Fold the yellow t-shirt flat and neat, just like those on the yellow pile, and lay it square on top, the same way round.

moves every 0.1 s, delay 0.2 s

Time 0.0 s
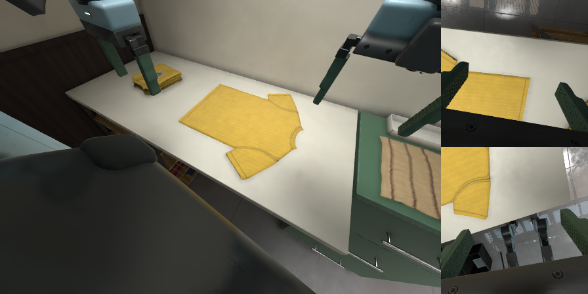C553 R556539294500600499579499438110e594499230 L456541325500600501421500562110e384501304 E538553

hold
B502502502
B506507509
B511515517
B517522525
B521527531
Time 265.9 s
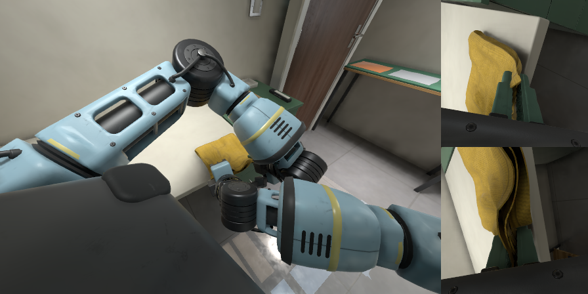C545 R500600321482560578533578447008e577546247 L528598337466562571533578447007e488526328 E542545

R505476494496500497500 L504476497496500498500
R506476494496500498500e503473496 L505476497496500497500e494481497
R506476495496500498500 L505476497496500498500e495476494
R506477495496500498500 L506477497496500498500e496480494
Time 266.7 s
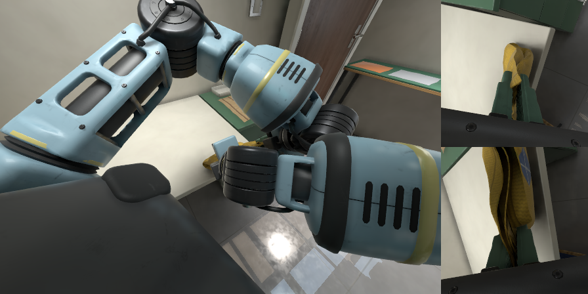C544 R504579317487570570539568438008e579525245 L532578334471573562538568438007e481511327 E542545

hold
hold
hold
hold
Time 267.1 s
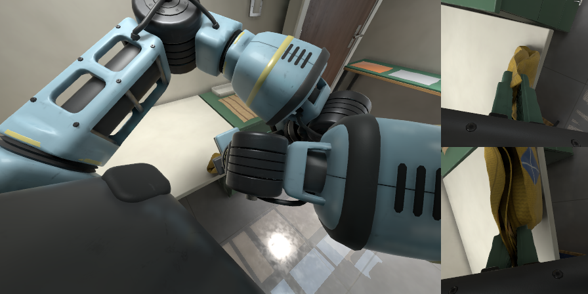C544 R506576316488572568540567437008e580522244 L533574333472574561539567436007e481509326 E542545

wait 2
R501494498 L502494499499500499500
R503487497499500499500 L503487497
R505482495498500499500 L505482495499500499500
R506480495498500499500 L506480495498500499500
R507479494497500498500 L508479495497500498500
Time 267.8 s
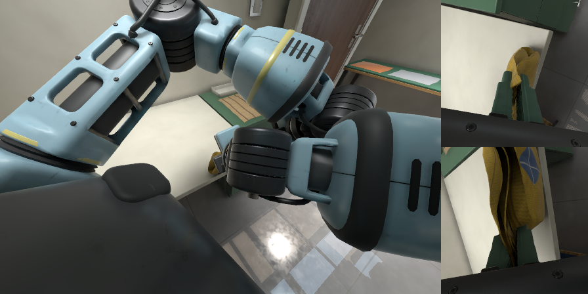C545 R506573315488572568540566437008e580520243 L534571333473575561539566436007e481508326 E542545

R508479494496501498500 L509479495497500498500
R510481494496501498500 L510481494496500497497
R512483494496500497500 L511484494495500497500
R513487494495500496500 L513488494495500497500
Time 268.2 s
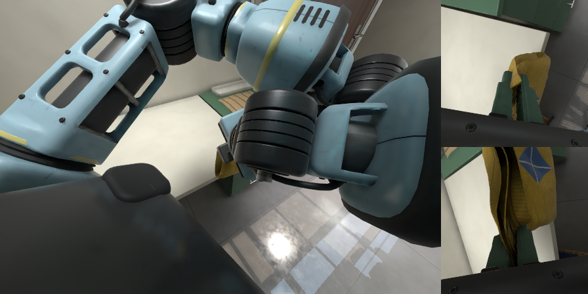C545 R509564313490576565541562434008e581514240 L537562330474578558541563434007e481504324 E542545

R514491494494500496500 L515491494494500496500
R516494494493499496500 L517494495493499495500
R520495494492498495500 L518495496493498495500
R523495494491497494500 L520495497492497495500
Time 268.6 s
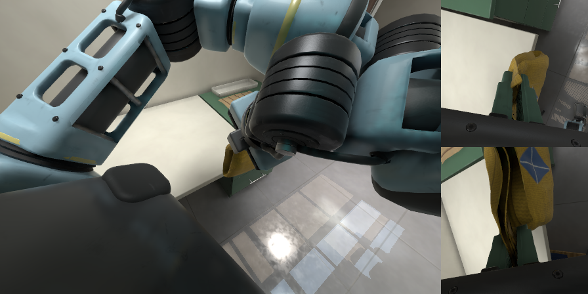C544 R515558310494580559544555429008e583510236 L543556328478583551544555429007e482503322 E542545

R524495495491496494500 L522496499491496494500
R526496496491496493500 L523497500490496493500
R528497496490496493500 L524497501490495492500
R527498497490495493500 L524498501491495492500
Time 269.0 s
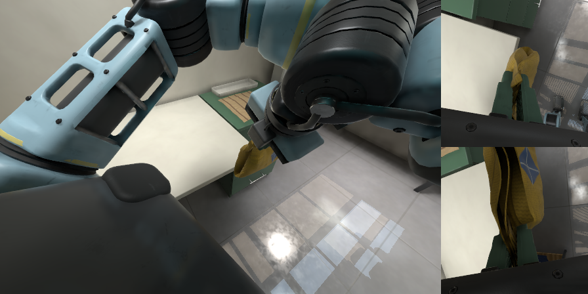C544 R524556307498588548552542425008e586509233 L551554326483590540551542425007e486505321 E542545

R527498497490495492500 L524498501491495492500
R526499498491495492500 L523499502491495493500
R524499498492496492497 L521500502491495493500
R523499498493496493500e498495499 L519499502493496493500
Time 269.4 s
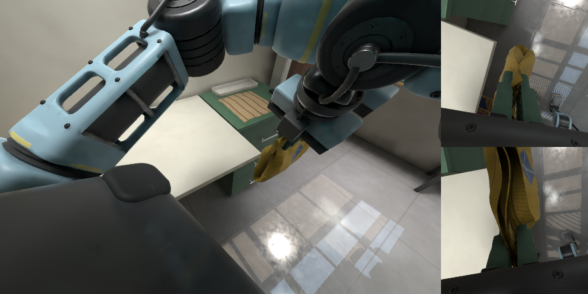C544 R536555306505594534561525425008e587508232 L562553327492596525560525424007e490508319 E542545

R519499499494496494500 L516499501494497494500
R511500499496498496500 L510499501496498496500
hold
hold
